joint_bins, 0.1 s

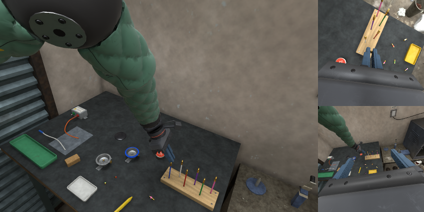R joints 46 47 -24 137 -108 63 11, 636 -121 560, 53 78 -34, 83 -55 5, 110. L joints 113 -18 146 109 119 52 52, 785 341 151, 45 -21 -87, -42 -91 0, 7. Torso joints 820. Camera 648 -154 727, 12 83 -54, 99 -11 6

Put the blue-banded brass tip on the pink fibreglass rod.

128 128 128 128 128 128 128 255 130 127 128 128 125 128 131 0 128
